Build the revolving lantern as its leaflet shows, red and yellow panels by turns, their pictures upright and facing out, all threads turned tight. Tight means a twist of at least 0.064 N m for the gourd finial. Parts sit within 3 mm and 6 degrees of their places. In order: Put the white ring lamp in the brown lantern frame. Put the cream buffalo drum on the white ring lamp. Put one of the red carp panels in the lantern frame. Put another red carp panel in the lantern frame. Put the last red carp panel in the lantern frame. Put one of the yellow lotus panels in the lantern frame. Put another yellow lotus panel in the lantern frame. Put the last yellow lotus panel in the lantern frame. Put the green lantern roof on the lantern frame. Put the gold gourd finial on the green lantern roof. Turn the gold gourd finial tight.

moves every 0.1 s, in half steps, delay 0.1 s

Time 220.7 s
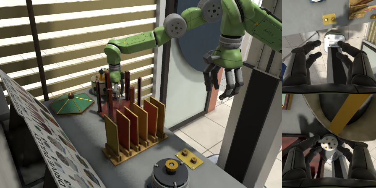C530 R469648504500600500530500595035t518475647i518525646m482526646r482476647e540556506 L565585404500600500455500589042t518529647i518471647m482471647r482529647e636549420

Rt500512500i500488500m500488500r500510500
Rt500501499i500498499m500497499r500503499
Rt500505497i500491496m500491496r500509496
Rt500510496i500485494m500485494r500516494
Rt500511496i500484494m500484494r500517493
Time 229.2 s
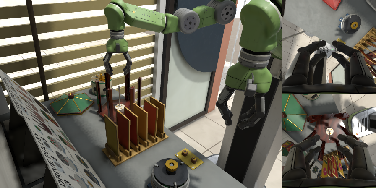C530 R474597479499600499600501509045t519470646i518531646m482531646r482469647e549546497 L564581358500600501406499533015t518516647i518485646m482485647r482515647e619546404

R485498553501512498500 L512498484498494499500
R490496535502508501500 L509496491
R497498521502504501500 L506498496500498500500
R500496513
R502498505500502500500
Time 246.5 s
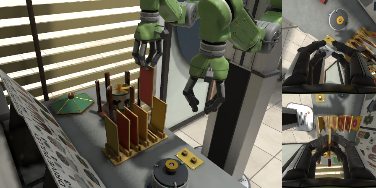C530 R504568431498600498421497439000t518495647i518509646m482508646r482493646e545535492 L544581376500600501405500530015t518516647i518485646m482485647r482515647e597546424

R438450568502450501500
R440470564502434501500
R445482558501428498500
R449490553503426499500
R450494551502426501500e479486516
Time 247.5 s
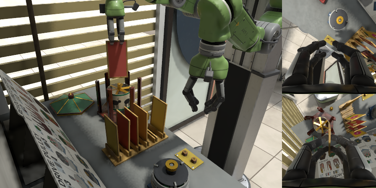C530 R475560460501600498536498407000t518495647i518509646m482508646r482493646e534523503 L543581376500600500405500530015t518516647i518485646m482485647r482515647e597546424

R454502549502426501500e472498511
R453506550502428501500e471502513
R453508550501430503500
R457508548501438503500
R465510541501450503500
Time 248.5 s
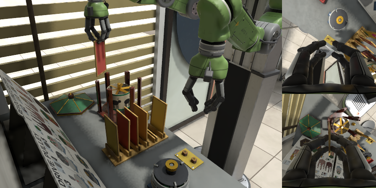C530 R457565477500600500594500467000t518495647i518509646m482508646r482493646e524524508 L543581376500600500405500530015t518516647i518485646m482485647r482515647e597546424

R504500502
hold
hold
hold
R501502498499498497500
R501508498499496497500
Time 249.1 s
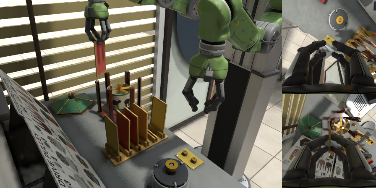C530 R457566477501600500595499468000t518495647i518509646m482508646r482493646e524524508 L543581376500600500405500530015t518516647i518485646m482485647r482515647e597546424

R501514498501496498500
R502518501
R502516501
R504520502
R504532502
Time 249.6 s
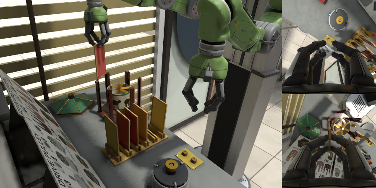C530 R457570476502600500595498469000t518495647i518509646m482508646r482493646e524527508 L543581376500600500405500530015t518516647i518485646m482485647r482515647e597546424

R502546501
R502564501
R502580501
R504588502
R504590502
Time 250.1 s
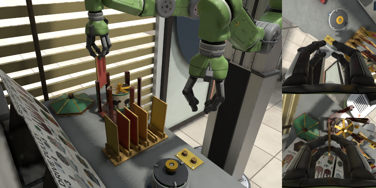C530 R457589476502600500595498469000t518495647i518509646m482508646r482493646e525538508 L543581376500600500405500530015t518516647i518485646m482485647r482515647e597546424

R504584502
R504572502
R504554502
R502536501
R502522501
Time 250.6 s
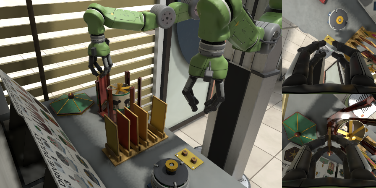C530 R457606476502600500595498469000t518495647i518509646m482508646r482493646e526547509 L543581376500600500405500530015t518516647i518485646m482485647r482515647e597546424

R504512502
R504504502
hold
R502500501
hold
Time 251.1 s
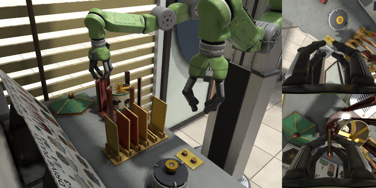C530 R457608476502600500595499469000t518495647i518509646m482508646r482493646e526548509 L543581376500600500405500530015t518516647i518485646m482485647r482515647e597546424

Rt500517491i500474486m500475486r500523487
Rt500506497i500491496m500491496r500508496
Rt500499500i500501500m500501500r500499500
Rt500499500i500501500m500501500r500499500
R502496501t500499500i500501500m500501500r500499500 L501500503
R502488501t500498500i500502500m500502500r500499500 L492502507500496500500
R504478502t500493499i500505499m500505499r500495499 L480506513500492500500
R505464509500504500500t500492499i500506499m500506499r500493500 L460514523500484500500
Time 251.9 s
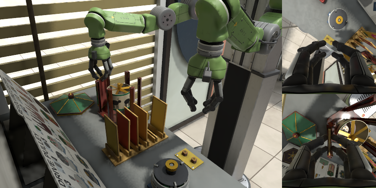C530 R457605476501600500595499469010t518488647i518514646m482513646r482488646e526547509 L540582378500600500403500526015t518516647i518485646m482485647r482515647e596547424

R506456521500510500500t500495500i500504500m500504500 L439520534499474502500e468514498
R514454545500520500500i500500501r500498500 L417528546499460502500e460514500
R523456571500530500500r500500501 L405532554500450504500e448512501
R530456593501540498500i500499500 L395536560500442504500e441510502
R535456606501548498500 L394536562498440504500
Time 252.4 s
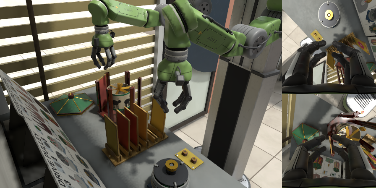C530 R462593493500600499584499445015t518484647i518516647m482516647r482485647e532546516 L515591390500600500401500483015t518516647i518485646m482485647r482515647e583549424

R536460613501554498500 L395536560497440505500
R536464613501556498500 L397534556497444505500
R537464612503554499500 L409530549499454506500
R535466606503550499500 L427524540499464506500
R531470591502540496500 L450516529498476504500
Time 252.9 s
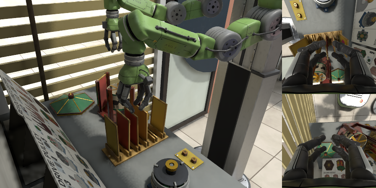C530 R470584522499600499549499413015t518484647i518516647m482516647r482485647e544544527 L491599403499600498417498444015t518516647i518485646m482485647r482515647e565552426

R527476573502530496500e509496518 L468510520498486504500e482496505
R519484552503520499500 L481506511500492504500
R515488534503514499500 L490504506501494503500
R510492520
R507496512501504498500 L501500498
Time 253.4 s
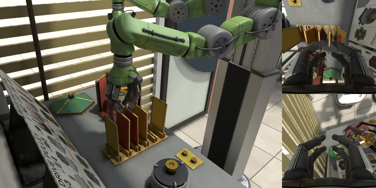C530 R473580533500600500536500407015t518484647i518516647m482516647r482485647e546543530 L486601405498600497421497439015t518516647i518485646m482485647r482515647e561551427

hold
L503498499
hold
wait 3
R504498497
hold
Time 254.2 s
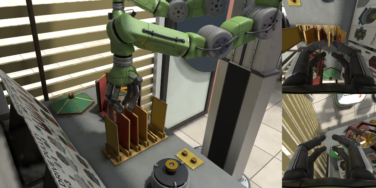C530 R474580533501600500535499406015t518484647i518516647m482516647r482485647e546543530 L486601405497600497421496439015t518516647i518485646m482485647r482515647e562551427

hold
hold
L503506499
L503514499
L502526496501500498500
L504534497
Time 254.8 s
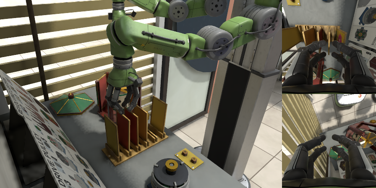C530 R474580533501600500535499406015t518484647i518516647m482516647r482485647e546543530 L486605405498600498421497439015t518516647i518485646m482485647r482515647e561552426

L504532497
L503524499
L503516499
L504510500
hold
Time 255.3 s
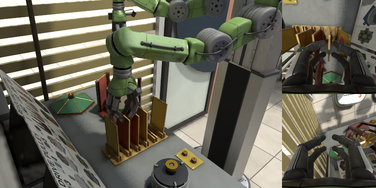C530 R474580533501600500535499406015t518484647i518516647m482516647r482485647e546543530 L486610405498600498421498439015t518516647i518485646m482485647r482515647e562554426

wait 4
L502498501
hold
hold
hold
L503498499500502500500t500495500i500505500m500505500r500495500
hold
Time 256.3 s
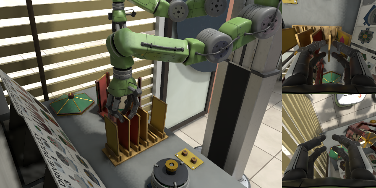C530 R474580533501600500535499406015t518484647i518516647m482516647r482485647e546543530 L486611405498600498420497440013t518515647i518485647m482485647r482515647e562554426

Lt500495500i500505500m500506500r500494500
L502500501502498501500t500495500i500505500m500506500r500494500
Lt500495500i500505500m500506500r500494500
L503496499500500500500t500499500i500502500m500501500r500499500
L504486500t500492496i500512494m500513493r500487494
